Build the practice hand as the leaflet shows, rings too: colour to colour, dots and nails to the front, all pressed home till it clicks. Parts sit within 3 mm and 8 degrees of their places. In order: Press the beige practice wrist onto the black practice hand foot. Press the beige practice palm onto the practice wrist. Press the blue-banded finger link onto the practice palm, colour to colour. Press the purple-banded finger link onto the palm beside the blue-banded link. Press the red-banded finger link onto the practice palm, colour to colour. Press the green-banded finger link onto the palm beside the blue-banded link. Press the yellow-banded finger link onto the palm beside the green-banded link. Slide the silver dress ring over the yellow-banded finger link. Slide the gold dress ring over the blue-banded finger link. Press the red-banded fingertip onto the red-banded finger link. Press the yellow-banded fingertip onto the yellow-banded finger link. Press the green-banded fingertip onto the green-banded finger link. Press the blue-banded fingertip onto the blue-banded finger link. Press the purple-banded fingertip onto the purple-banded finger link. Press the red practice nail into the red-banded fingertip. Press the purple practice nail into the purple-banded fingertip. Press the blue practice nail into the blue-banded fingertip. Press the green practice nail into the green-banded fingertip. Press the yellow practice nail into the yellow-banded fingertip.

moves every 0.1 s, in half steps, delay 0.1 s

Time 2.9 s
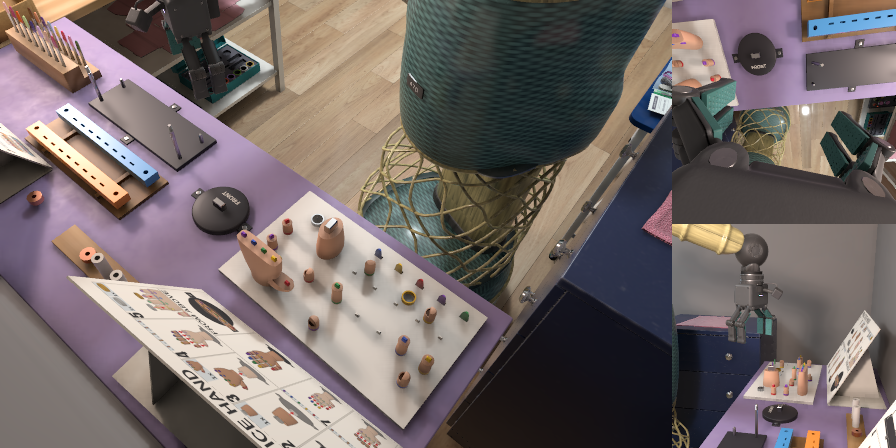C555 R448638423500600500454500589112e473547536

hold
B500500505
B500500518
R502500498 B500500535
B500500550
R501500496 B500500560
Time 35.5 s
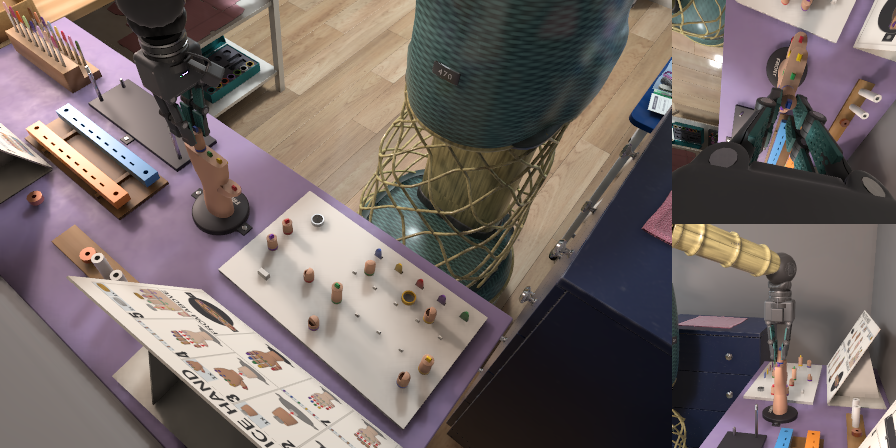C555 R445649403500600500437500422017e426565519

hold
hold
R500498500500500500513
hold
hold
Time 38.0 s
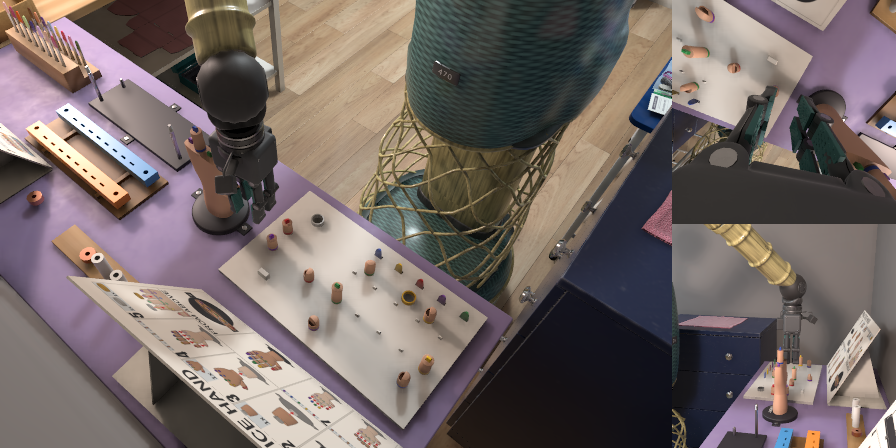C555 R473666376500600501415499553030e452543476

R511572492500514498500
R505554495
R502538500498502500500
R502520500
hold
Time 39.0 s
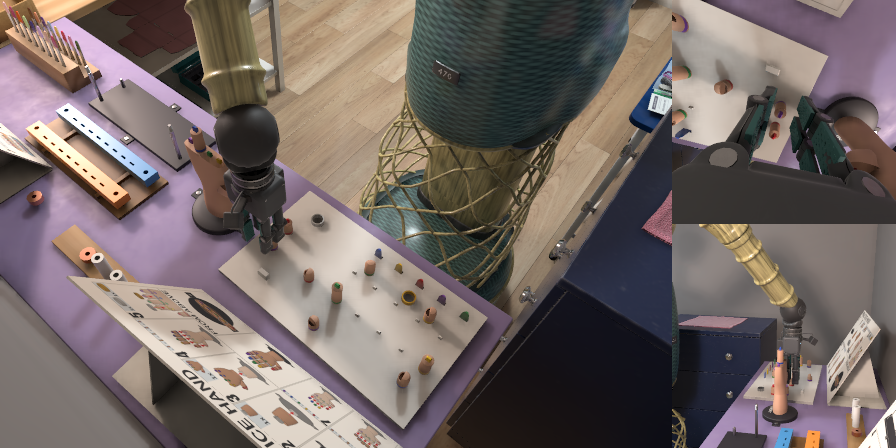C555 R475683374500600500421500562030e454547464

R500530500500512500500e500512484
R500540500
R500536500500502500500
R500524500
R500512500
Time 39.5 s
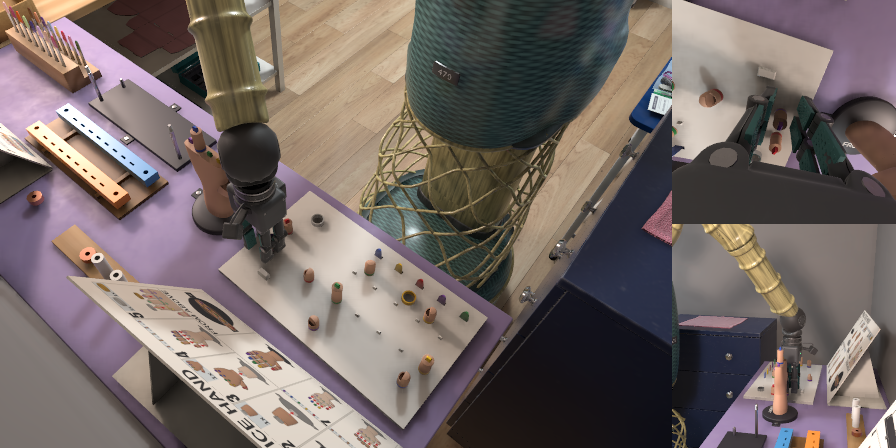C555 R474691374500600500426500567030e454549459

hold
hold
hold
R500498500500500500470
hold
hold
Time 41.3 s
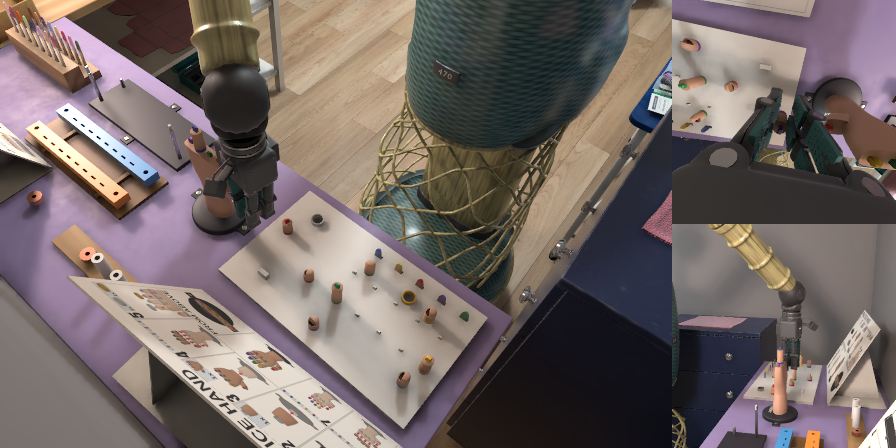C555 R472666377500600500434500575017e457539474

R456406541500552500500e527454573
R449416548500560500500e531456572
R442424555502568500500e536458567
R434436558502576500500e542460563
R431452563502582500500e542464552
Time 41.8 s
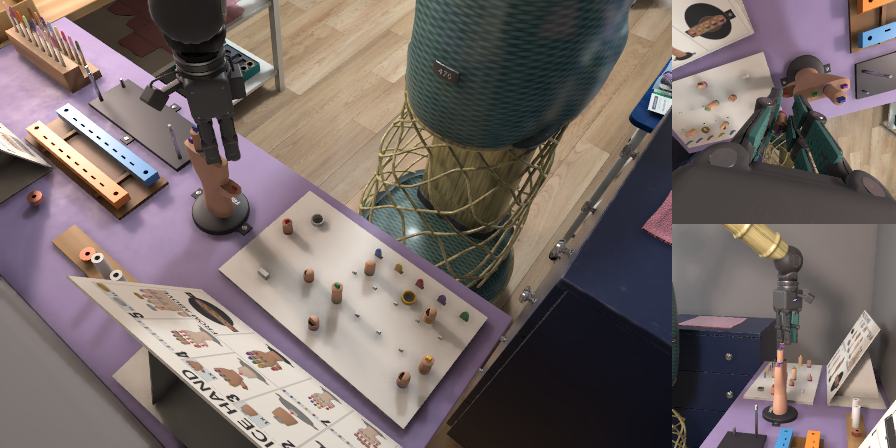C555 R459642389501600500478500598017e464527495

R432470561502578502500e540470540
R440488556502570502500e536476525
R452508544502556502500e526484508
R466524531500540502500
R478540517500526502500
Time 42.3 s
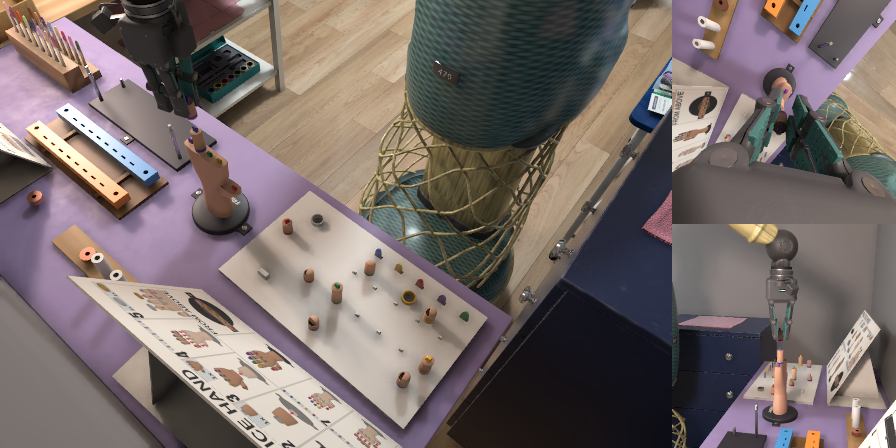C555 R443635404501600500543499590017e473520505

R491550507
R498550502
R500538500500500500500
R502522500e489508494
hold
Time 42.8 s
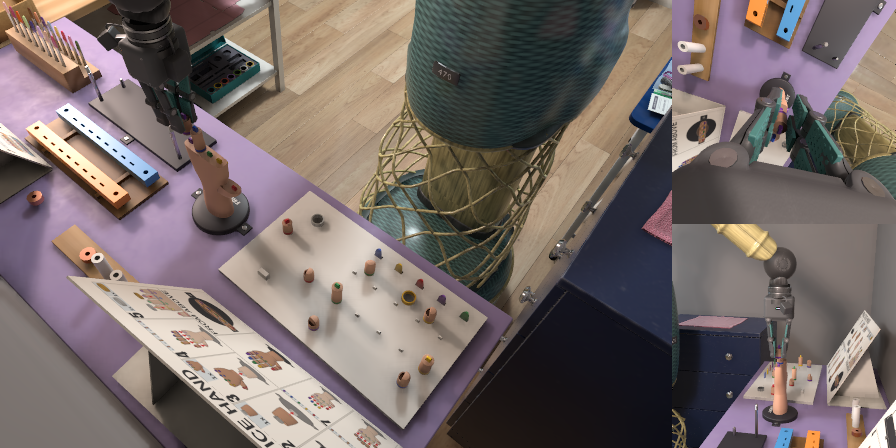C555 R440647406500600501554499584017e472521500

hold
hold
R500500500
hold
R502504500500502500500
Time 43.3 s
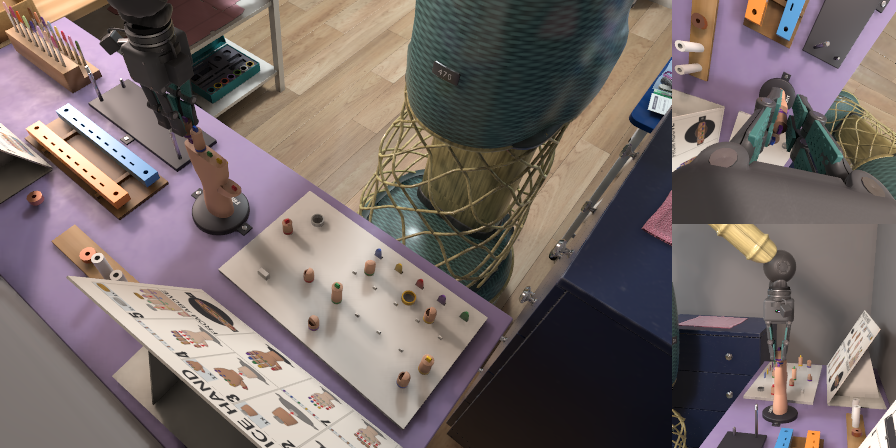C555 R440648406500600500554500584017e471521500

R502508500
R502510498
R502508498
R502510500
R502510502
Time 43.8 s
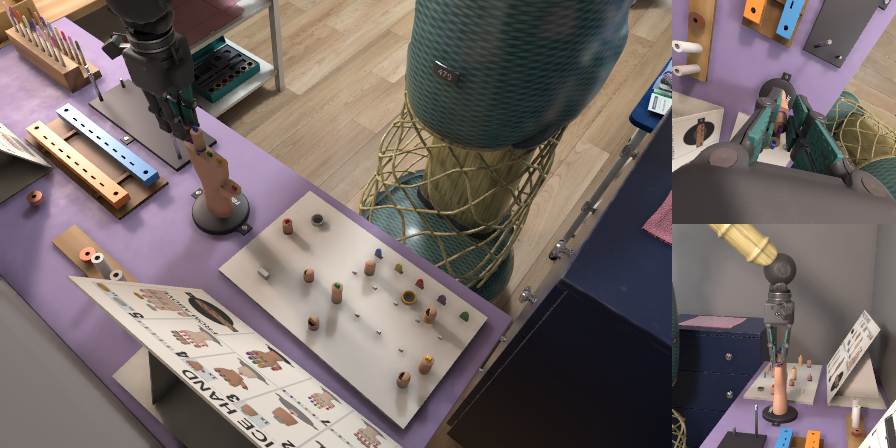C555 R440650406500600500554500584017e471522498

R500506500
hold
hold
R500508500
R500514500
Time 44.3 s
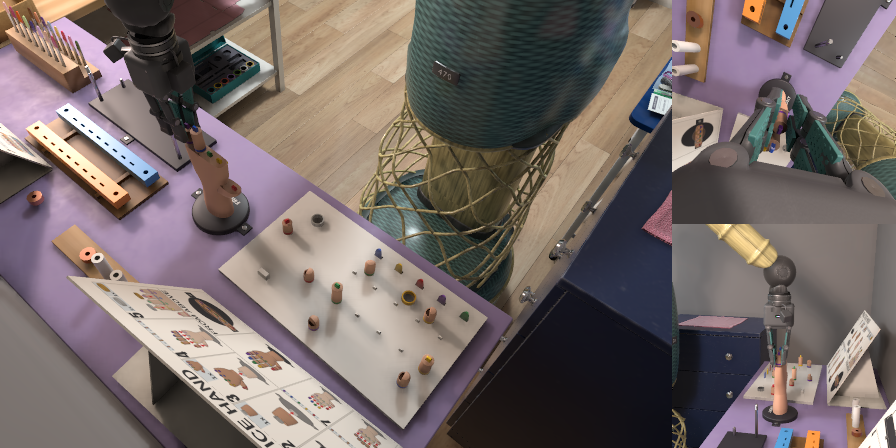C555 R440652406500600500554500584017e471522498

R500516500
R500516500
R500518500
R500516500
R500510500
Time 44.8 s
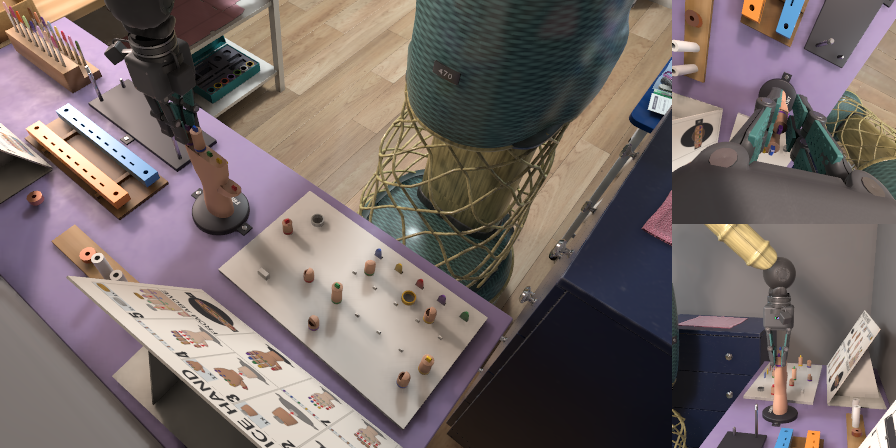C555 R440652406501600500554500584017e470522497

R500502500
R500498500
R500494500e500498502
Re499498504
hold
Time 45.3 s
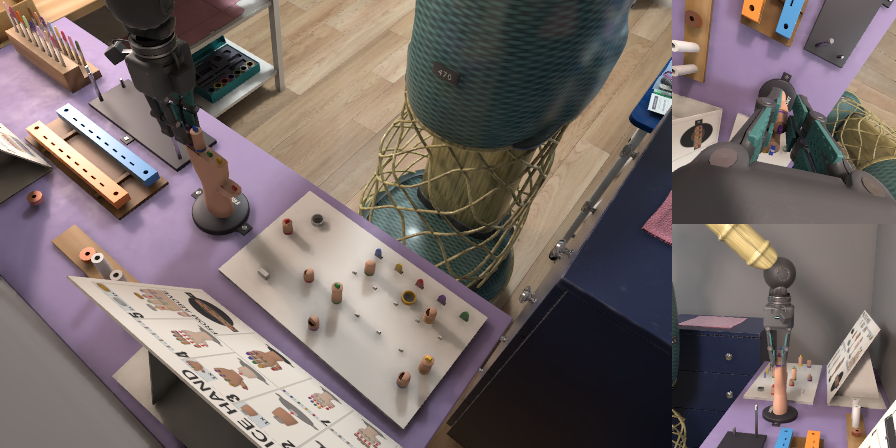C555 R440652406500600500554500584017e471522497

hold
R502498500
hold
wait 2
R500500500500500500513
hold
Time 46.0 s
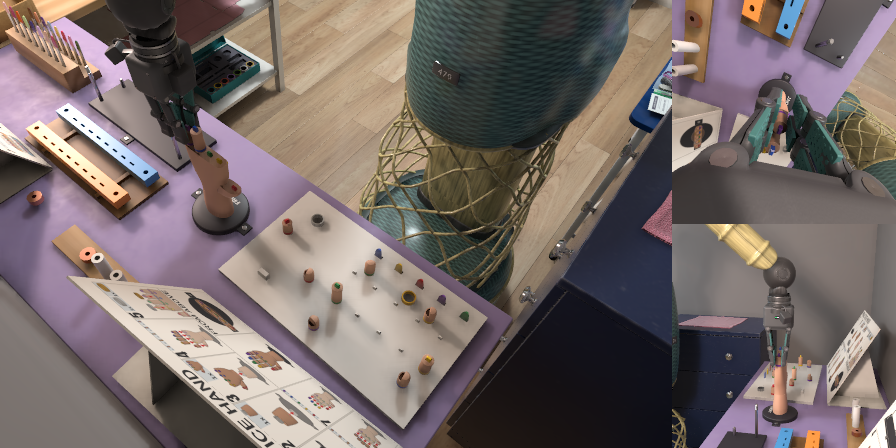C555 R440652406500600500554500584017e471522497

hold
hold
R502492500
R502476500
R502462500
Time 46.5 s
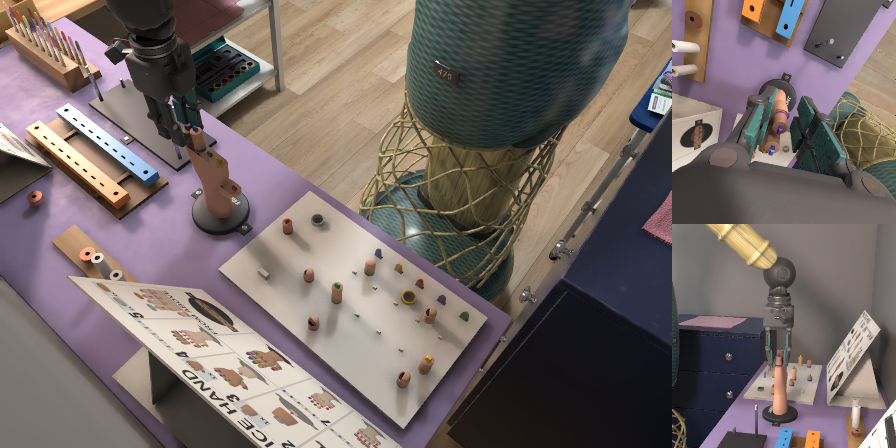C555 R440652406500600500554500584030e471522497

R504450499500498500500
R513448494500492500500e509492523
R528454486502480500500e503496520
R547468475502466500500
R565484462500450500500
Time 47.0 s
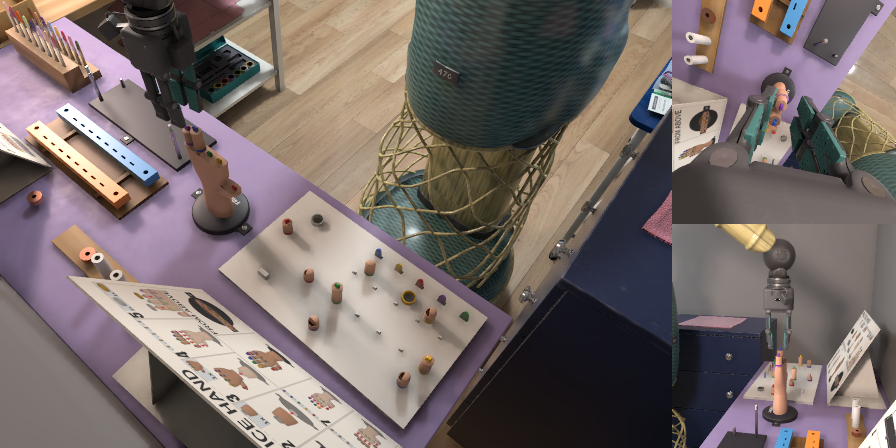C555 R443640405500600500548500588030e474520503

R580500454500440500500e485510484
R586522453500436500500e477518469
R584546453500436498500e473524455
R578564456500442498500e473528443
R569576461500448498500e474530435
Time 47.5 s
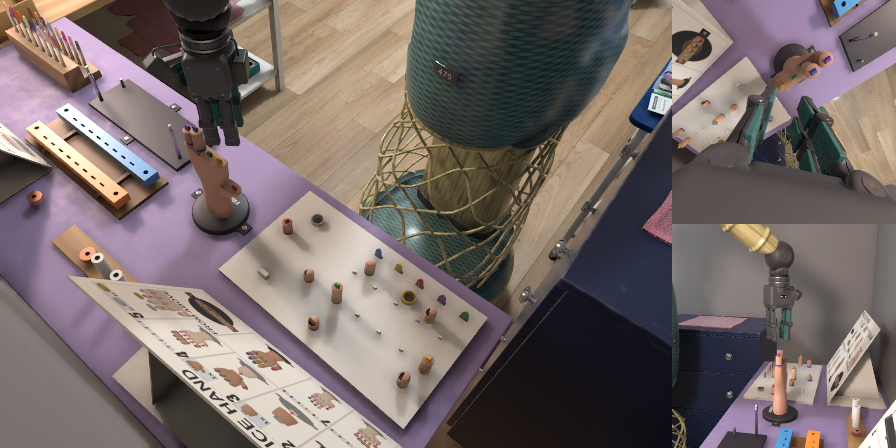C555 R464642393500600501496499600030e471523496

R558588469500458498500e475532431
R545598477498466498500e479534428
R532602483498476498500e483536430
R522598487498484500500e486536433
R513584492500490500500e491532443
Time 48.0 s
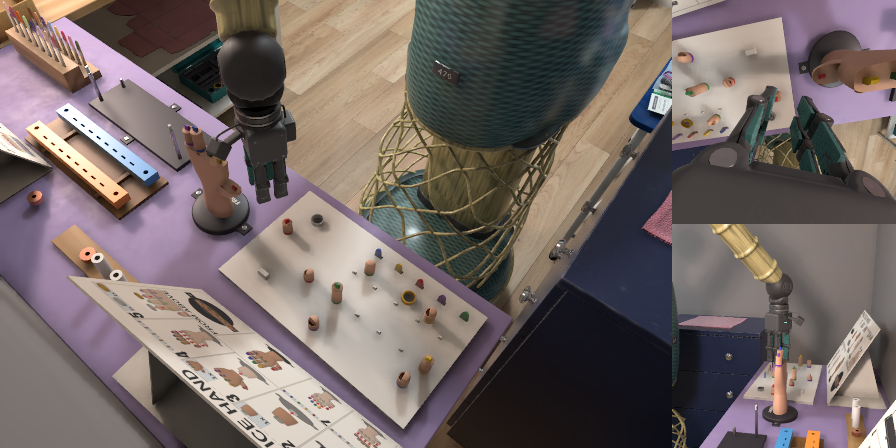C555 R478666385500600501460499592030e465531477

R506566497e495524456
R502546500498498500500
R502530502
R502512500
hold
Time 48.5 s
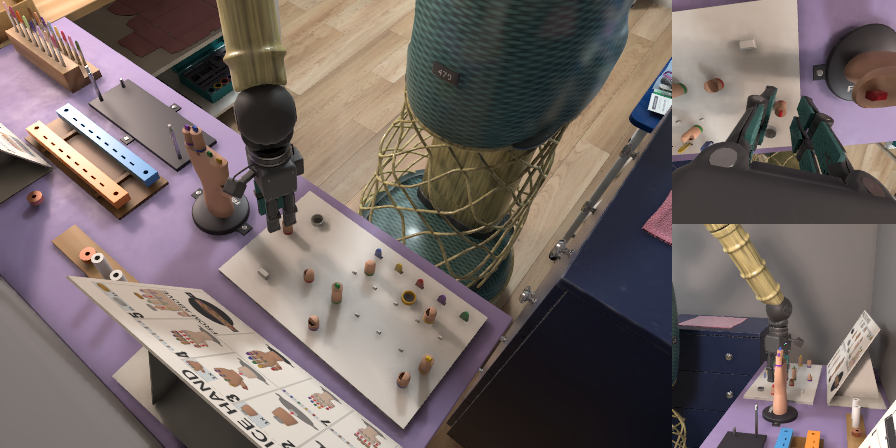C555 R480683384500600500455500589030e465537465

R500500500
hold
R500504500
R500512500
R500524500
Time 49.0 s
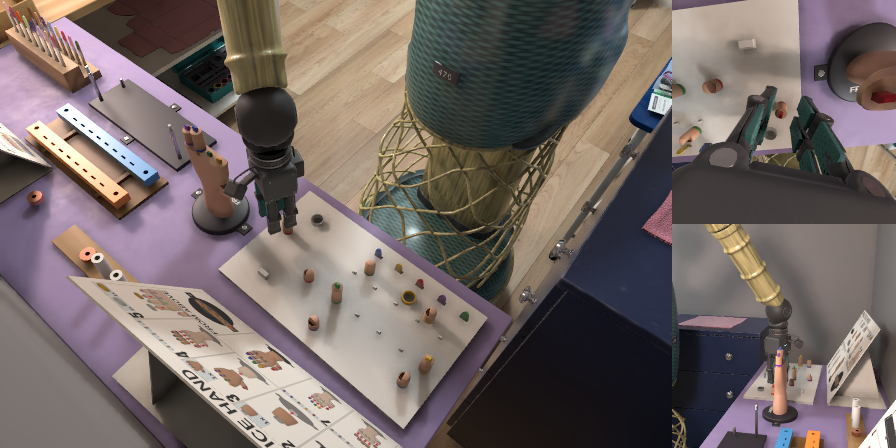C555 R480684384500600500455500589030e465537465

R500536500
R500538500
R500530500e491516483
R502518500e493512491
Re497504494
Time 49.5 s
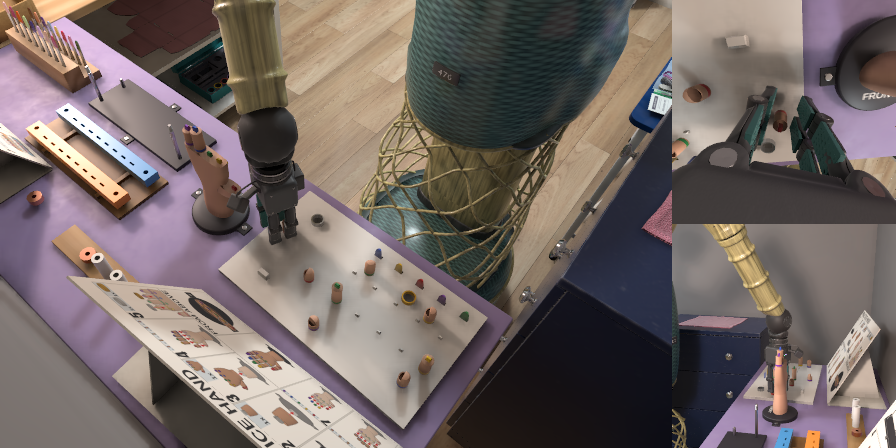C555 R480692384500600500455500590030e464541459

hold
hold
hold
R500500500500500500470
hold
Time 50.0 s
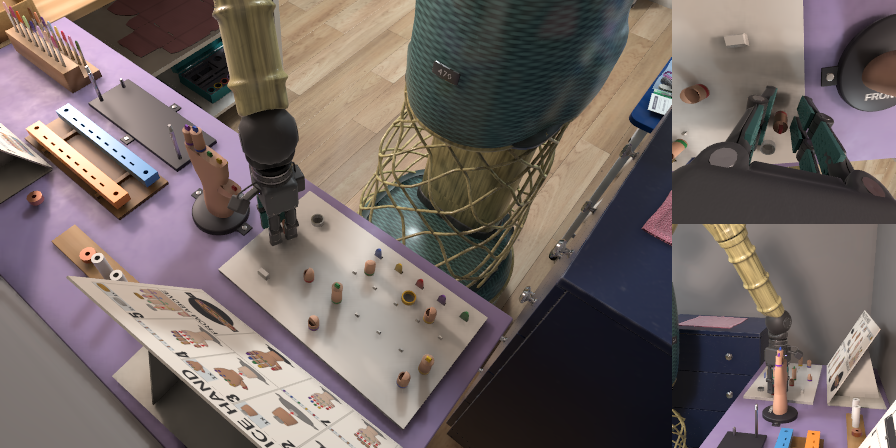C555 R480693384500600500455500589030e464541458

hold
hold
R500494500
R500482500
R500466502
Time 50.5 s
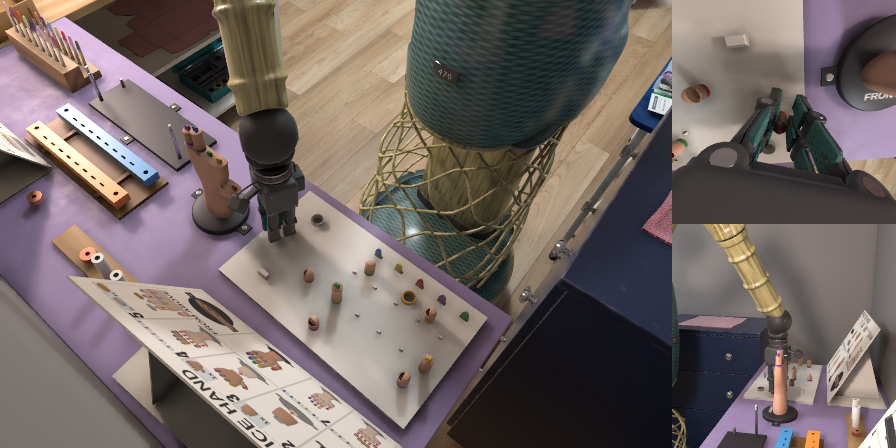C555 R480692384500600500455500589017e464541459

R500446502500496500500
R496432501500484500500
R490424501502460500500e464496568
R484422502502438498500
R480426503502428498500
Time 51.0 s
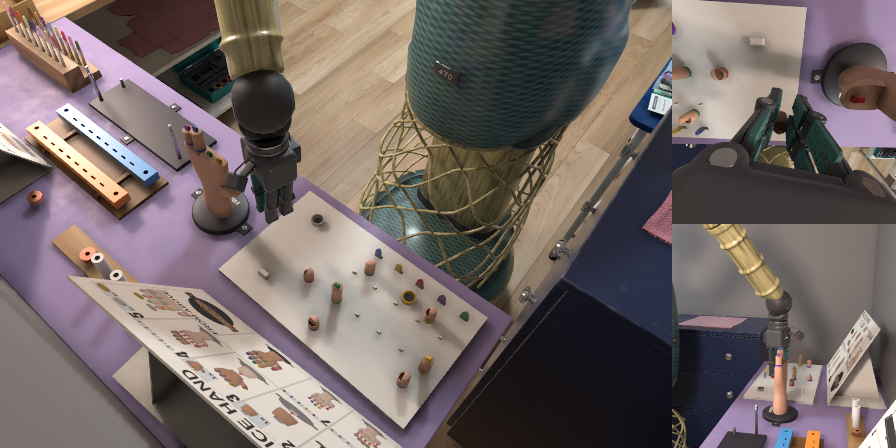C555 R479675385500600500438500578017e461537471

R480432501500422500500e445522563
R482438501500420500500e448528556
R480442501500420500500e451530550
R478446503500420500500e456532543
R480450503500420500500e459532538
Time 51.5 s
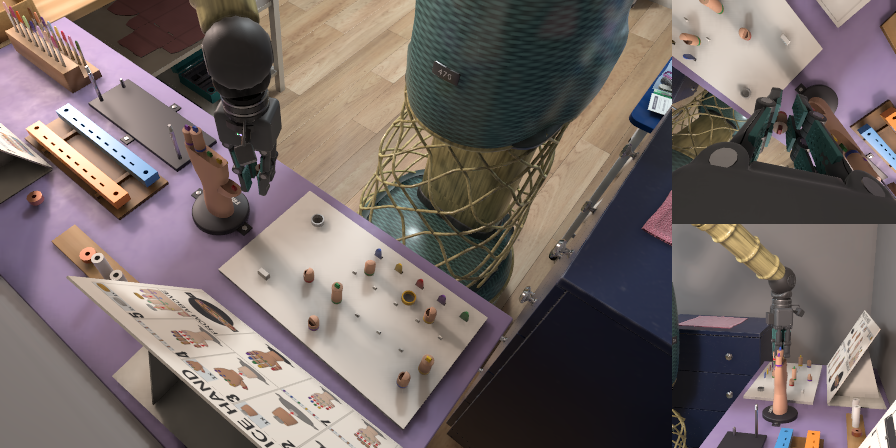C555 R473657385501600500401501516017e447543488

R482458503500420500500e462534532
R480462501500422502500e465534525
R480472501500426502500e468534519
R484484500500432500500e473532512
R488498500500444500500e477528508
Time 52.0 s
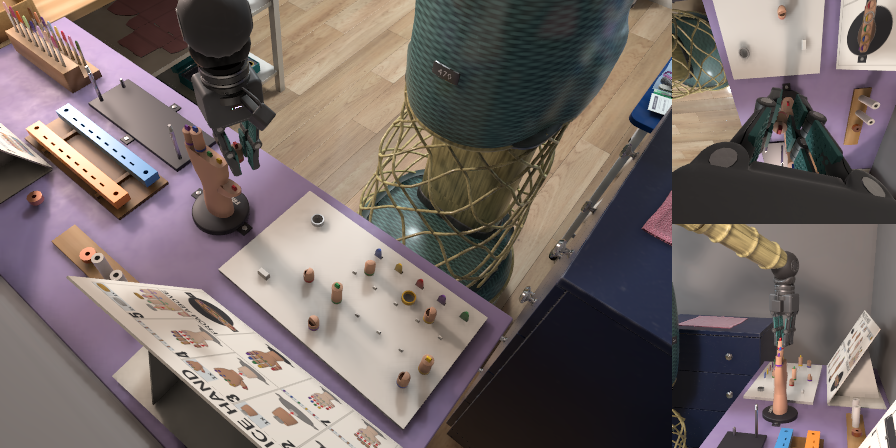C555 R467647386500600500415500447017e437552496

R490512500502458500500e480526501
R494528499500470500500
R496544501500482500500
R498554500
R500552500500498500500
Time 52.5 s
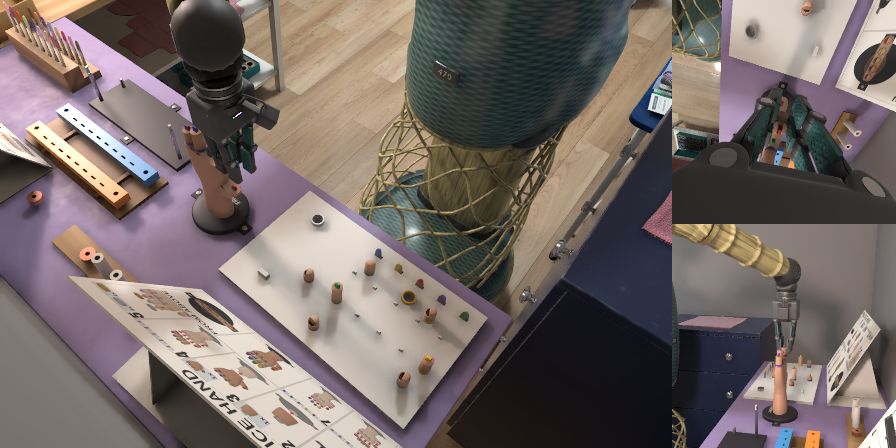C555 R465654386500600500435501424017e432559496

R502540500e490518489
R502524500
hold
hold
hold
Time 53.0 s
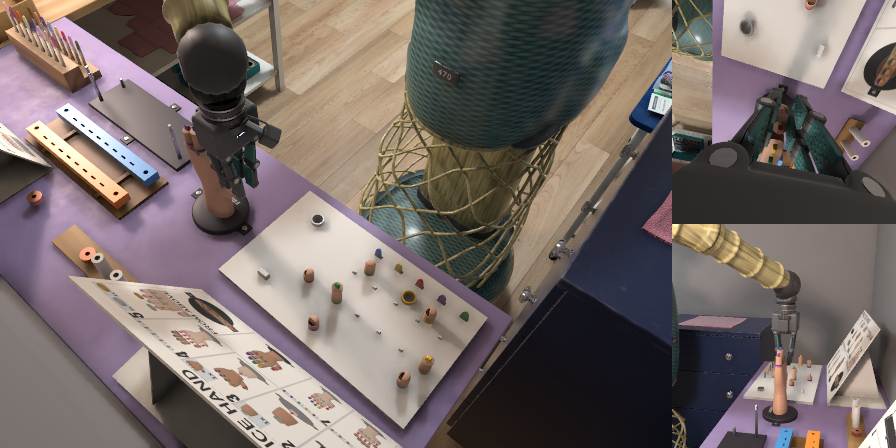C555 R465661386500600500435501424017e430562494

R500500500
R500502500
R500504500
R502508500500502500500
R502510500
R500510500
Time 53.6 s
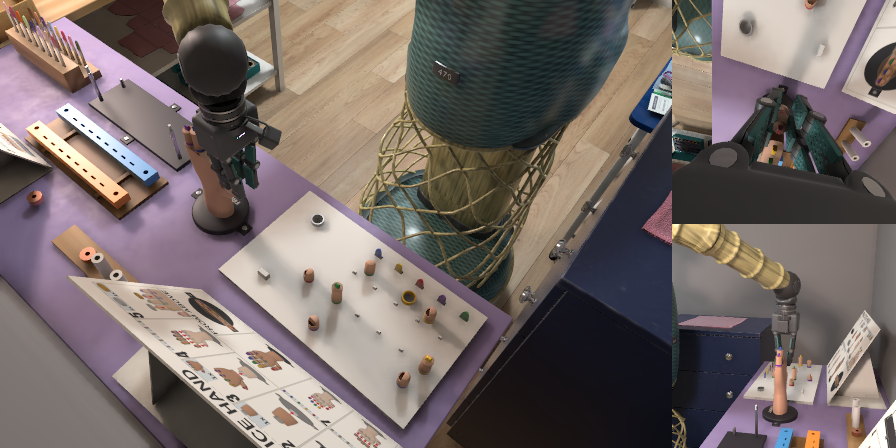C555 R465662386501600500435501424017e430562493

R500508500
R500508500
hold
hold
hold
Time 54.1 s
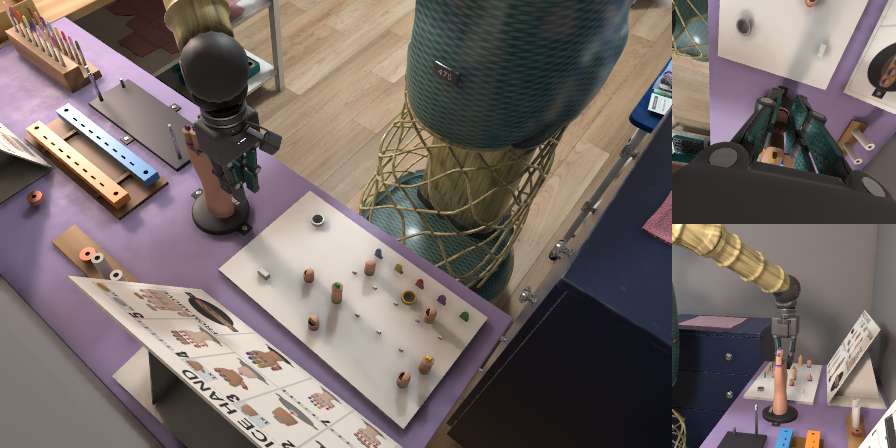C555 R465665386501600500435501424017e430563493

R500508500
R502514500
R500516500
R500518500
hold
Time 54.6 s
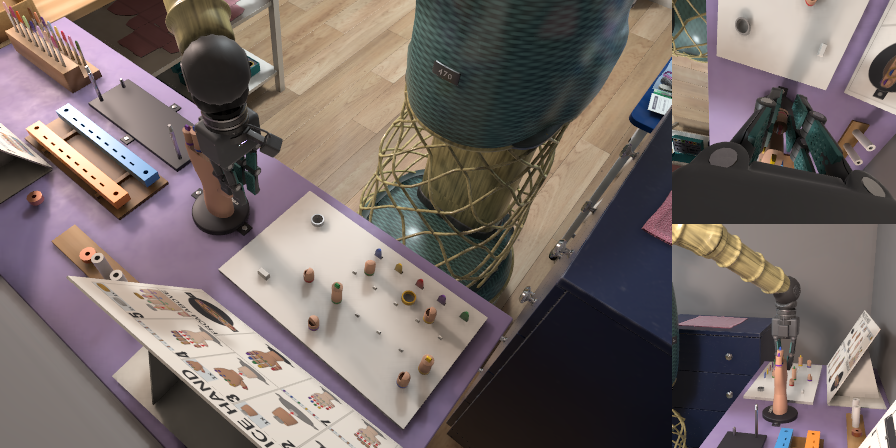C555 R465665386500600501435500424017e430563492

hold
R500510502
R500504502
R500498502
R500496502
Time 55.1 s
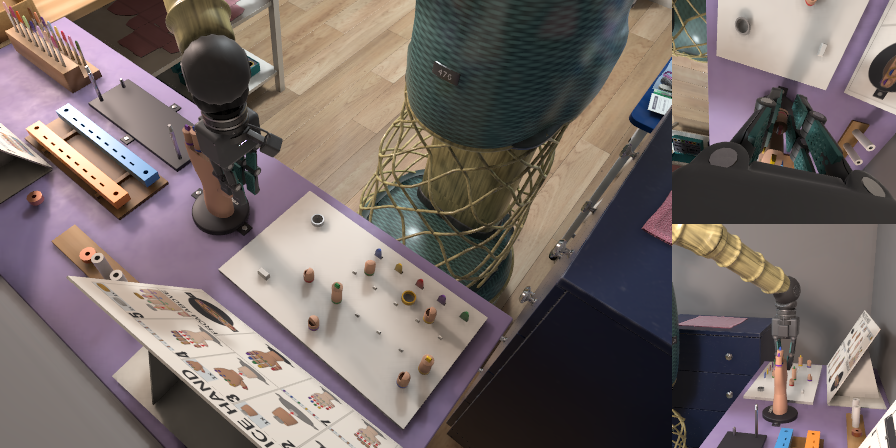C555 R465665386500600500435500424017e430563492

hold
R502496500
Re496504501
hold
hold
R502500500
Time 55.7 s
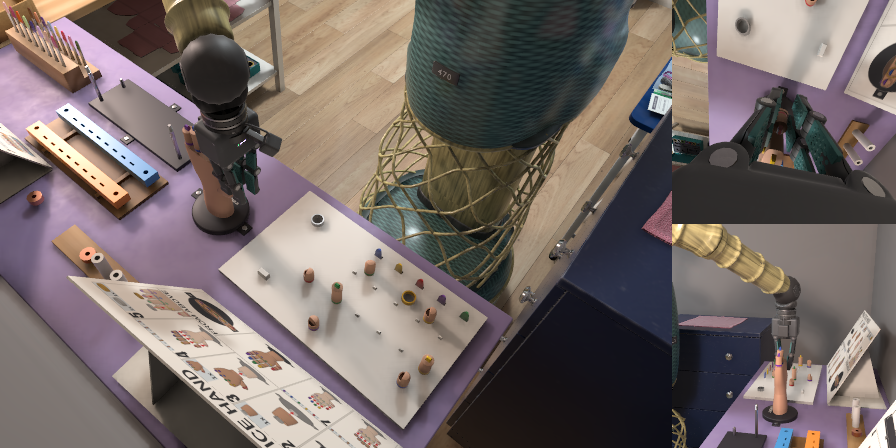C555 R465665386501600500435500424017e430563492

hold
hold
hold
R500498500500500500513
hold
hold
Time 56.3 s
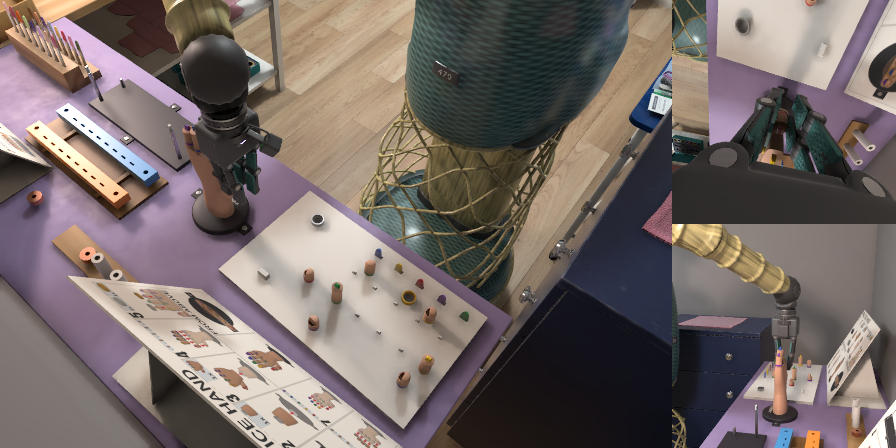C555 R465665386500600500435500424022e430563492

hold
hold
R502488500
R502472500
R504462499
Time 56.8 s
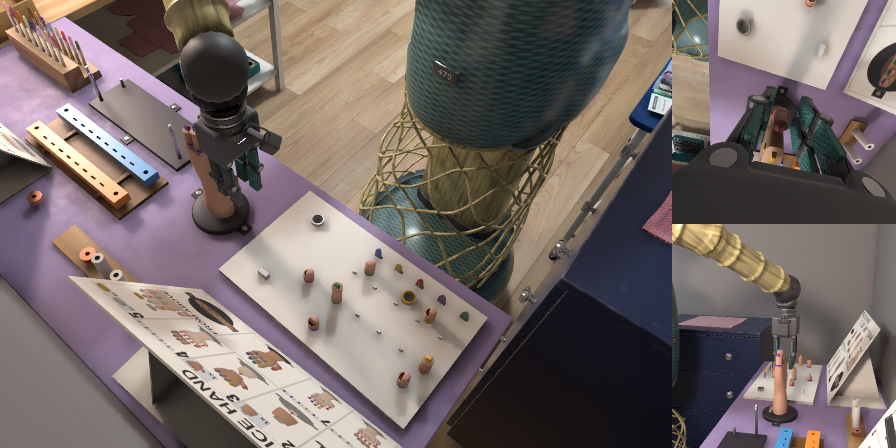C555 R465664386500600500435501424030e430563493

R507464495
R522478483e510492484
R537494466e512494460
R557510451e522494432
R572520439e530494415
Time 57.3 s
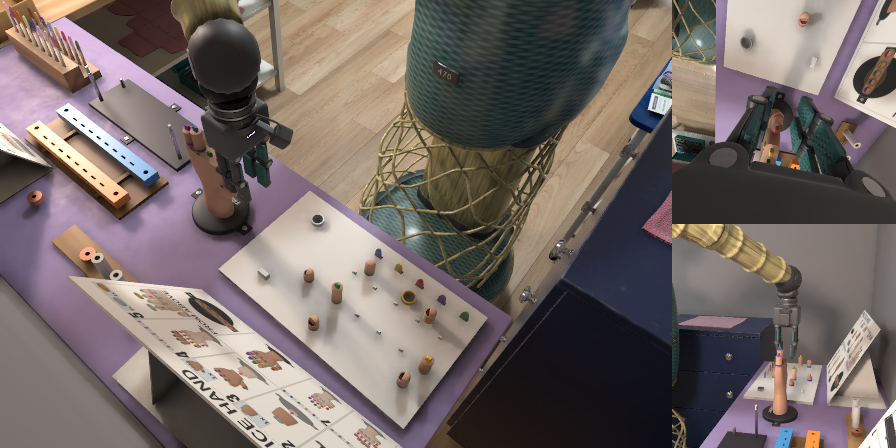C555 R471658381500600500435500424030e433560490

R579528434e534500406
R581530433e536502406
R581536433e540508403
R579538434e543510407
R575540436e542516413
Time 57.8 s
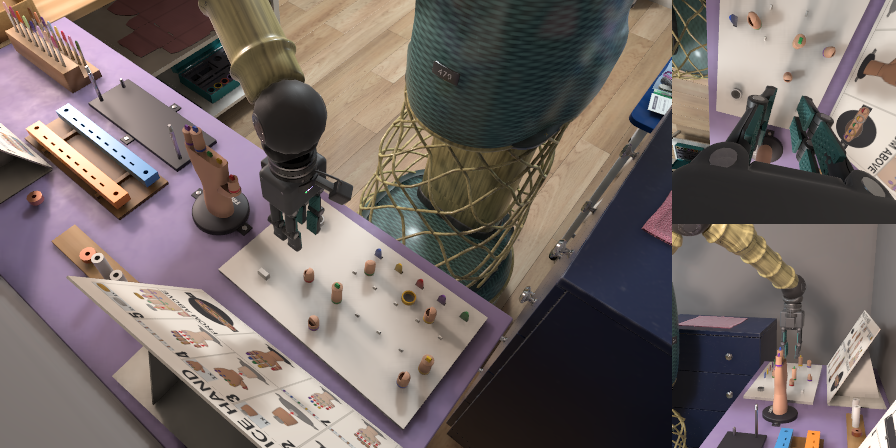C555 R492666363500600501435501424030e442560464

R570540441e540518419
R559538451e536518430
R547534461e528518445
R531528475
R518522485
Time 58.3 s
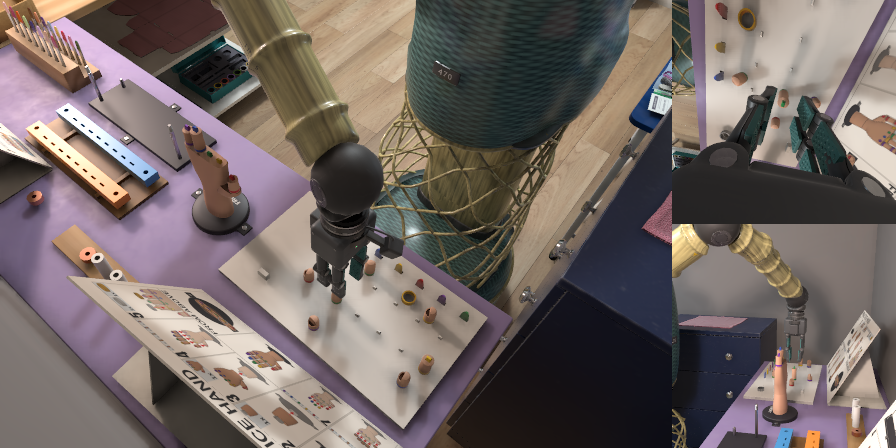C555 R509676350500600501435501424030e453564444

R507510493
hold
hold
hold
hold
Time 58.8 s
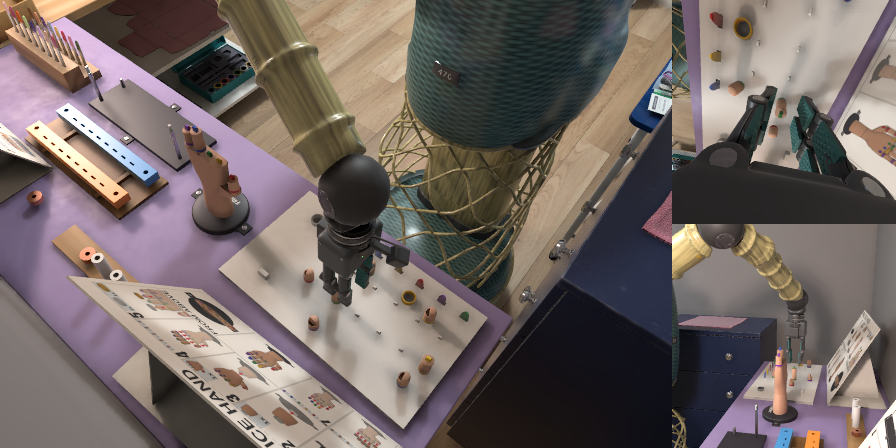C555 R510678349500600500435501424030e455566440

R500510500
R500522500
R500534500
R500540500
R500534500e496518488
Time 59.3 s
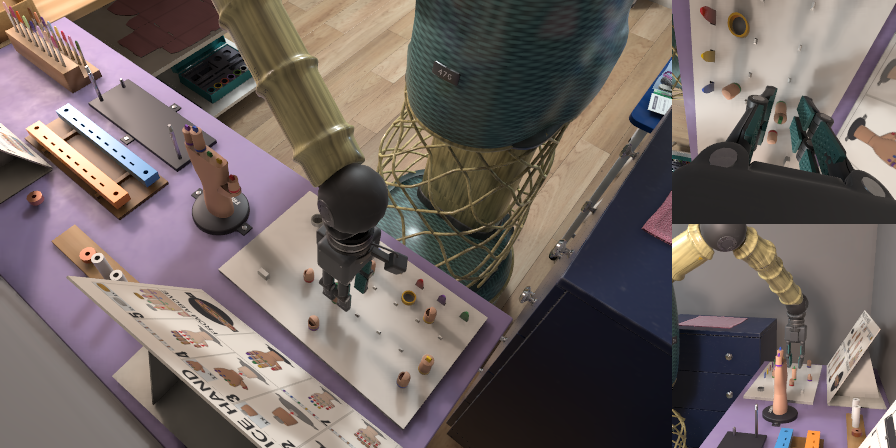C555 R510684349500600501435501424030e455567439

R500522500e497514492
Re498506498
hold
hold
R500500500500500500470
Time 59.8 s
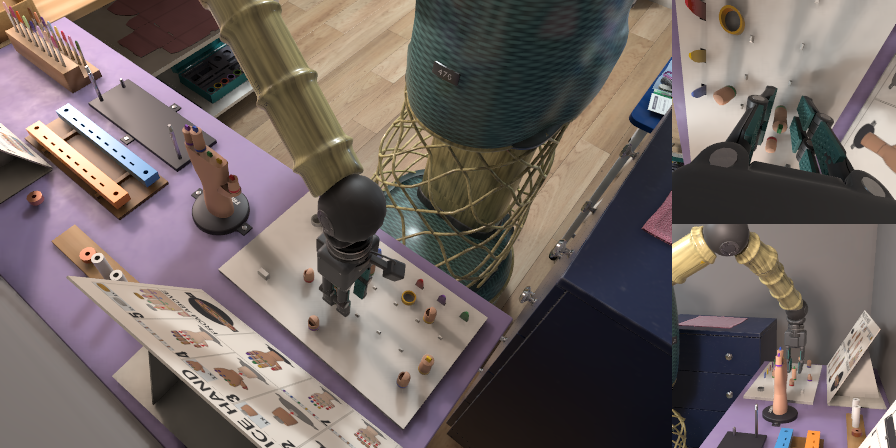C555 R510688349500600500435501424030e454570437

hold
hold
hold
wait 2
R502494500
R502480500
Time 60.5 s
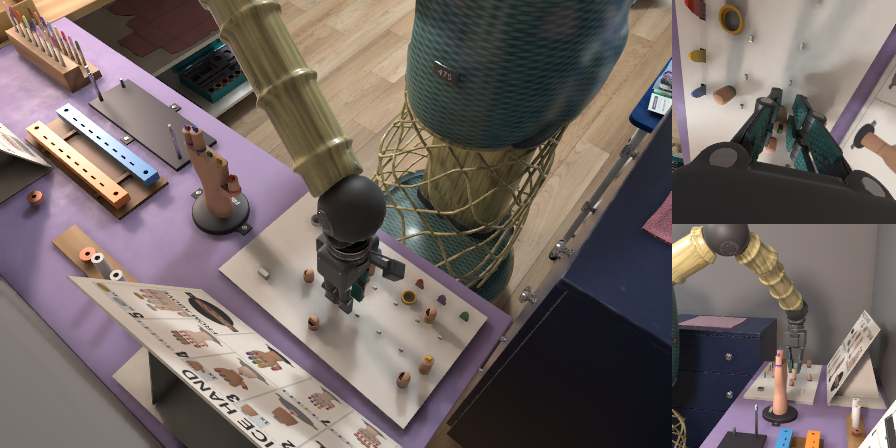C555 R510688349500600500435501424017e454570437

R496462503
R491442509
R479428519e485468547
R462422532e473470563
R448424544e467470576
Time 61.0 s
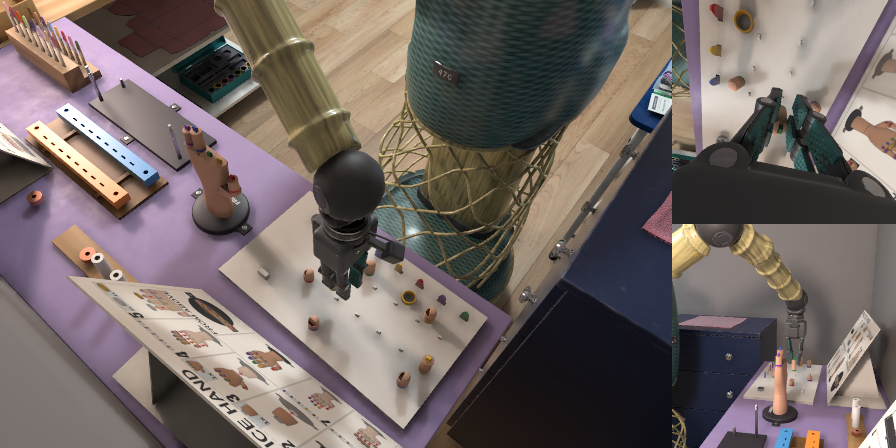C555 R508676351500600500435500424017e453564444

R443428549e465472580
R439434552e466476582
R435438554e466480586
R432442559e467484590
R432444559e469488590
